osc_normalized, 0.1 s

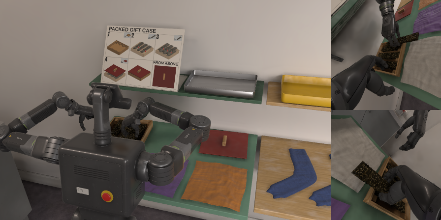R 494 96 834, 14 1 -99, -7 100 0, 36, tips 15 20 124, 24 71 125, 6 71 125, -10 42 57, -22 41 52. L 441 299 892, 9 -1 -100, -70 71 -7, 62, tips 15 -8 125, 24 -84 126, 6 -85 126, -10 -41 66, -21 -39 60. Base. Camera -766 -547 1788, 82 29 -50, 31 -95 -5

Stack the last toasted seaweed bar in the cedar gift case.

[0.045, 0.002, -0.021, -0.011, -0.009, -0.001, 0.56, 0.000, 0.000, 0.000, 0.000, 0.000, 0.000, 0.000, 0.000, 0.000, 0.000, 0.000, 0.000, 0.000, 0.000, 0.000, 0.000, 0.000, 0.000, 0.000, 0.000, 0.000, -0.28, 0.000, 0.000, 0.000, 0.000, 0.000, 0.000, 0.000, 0.000, 0.000, 0.000, 0.000, 0.000, 0.000, 0.000, 0.000, 0.000, 0.000, 0.000]
